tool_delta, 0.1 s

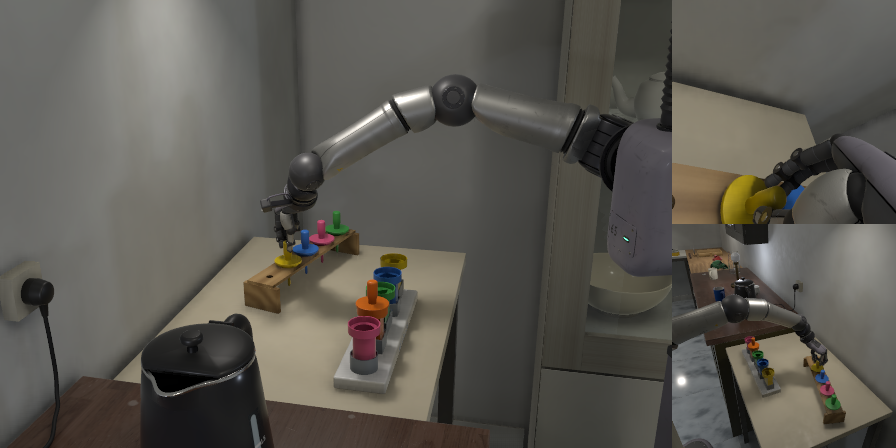R -109 555 1400, 0 100 0, -40 0 92, 15, tips 13 24 104, 20 52 106, 5 53 106, -8 34 55. Base. Camera 658, -1 34 94, 100 2 0

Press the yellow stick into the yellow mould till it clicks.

R501500503500500500485t500504500i500493500m500494500r500500500 B500500500
